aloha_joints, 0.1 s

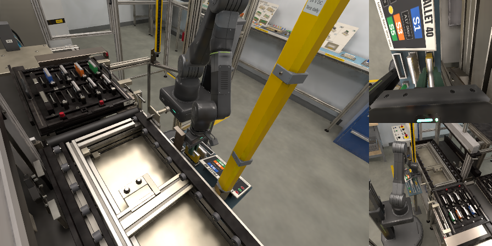R joints -69 41 105 0 34 -28, 264 358 63, 0 0 -100, 99 12 0, 14. Torso joints 438. Base. Camera 652 712 686, -49 -56 -67, -82 56 13
[-1.209, 0.721, 1.828, 0.003, 0.593, -0.483, 0.13, 0.438, 0.000, 0.000, 0.000]

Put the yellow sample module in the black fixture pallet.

[-1.209, 0.610, 1.808, 0.003, 0.726, -0.483, 0.00, 0.438, 0.000, 0.000, 0.000]
